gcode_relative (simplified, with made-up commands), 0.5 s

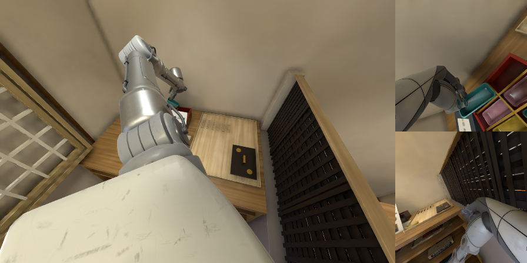R 138 -164 125, 0 85 -52, 99 8 14, 104, tips 9 -10 133, 25 112 135, 6 113 135, -11 113 131. L 273 928 181, -50 8 -86, -55 -80 25, 0, tips 17 -42 134, 25 -56 134, 6 -55 132, -11 -43 71. Base. Head 64 48. Camera 85 75 764, 29 60 -75, 90 -43 0

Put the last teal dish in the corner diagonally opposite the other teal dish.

T2 G91 G1 X-13.4 Y18.4 Z-12.4 A0.4 B0.6 C0.1 S0.3
